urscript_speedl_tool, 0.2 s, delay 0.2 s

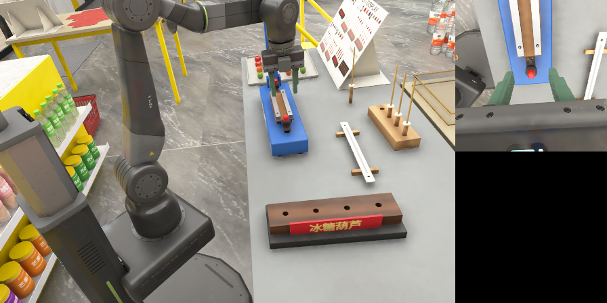R 94 485 905, 0 100 1, 100 0 1, 52. Base. Camera 664, -9 60 79, 99 15 0

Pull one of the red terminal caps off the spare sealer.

speedl(in_tool([-0.007, 0.001, -0.001, 0.00, 0.00, 0.00]), a=5)
rq_move(135)
set_base([0.000, 0.000, 0.00])
